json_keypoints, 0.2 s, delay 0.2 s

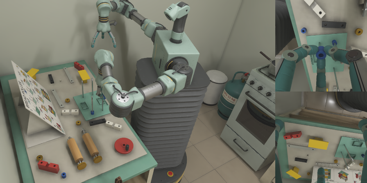R 399 -299 1099, 0 0 -100, 0 100 0, 142, tips 0 -82 147, 71 41 147, -71 41 147. L 418 129 1005, -1 1 -100, 70 71 0, 14, tips 0 15 146, 13 -7 147, -14 -8 146. Base. Camera 480 1108 1847, -19 -75 -63, -98 17 9
{"right": {"points": [399.5, -298.6, 1219.3, 399.2, -379.8, 1099.4, 399.3, -217.7, 1099.2], "thumb": [0.0, -81.8, 146.7], "index": [70.7, 40.8, 146.7], "middle": [-70.7, 40.8, 146.7]}, "left": {"points": [419.4, 127.3, 1125.2, 430.0, 141.1, 1005.2, 406.1, 116.6, 1005.2], "thumb": [0.0, 14.7, 146.4], "index": [12.7, -7.4, 146.7], "middle": [-13.9, -8.0, 145.7]}, "base": [0.0, 0.0, 0.000]}

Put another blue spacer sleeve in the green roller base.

{"right": {"points": [399.5, -299.5, 1219.1, 399.2, -380.6, 1099.2, 399.2, -218.5, 1099.0]}, "left": {"points": [424.3, 67.5, 1129.8, 429.0, 77.0, 1009.9, 416.2, 61.7, 1009.8], "thumb": [0.0, 5.5, 142.4], "index": [0.6, -0.2, 140.6], "middle": [-4.1, -2.7, 140.8]}, "base": [-0.1, 0.1, 0.000]}
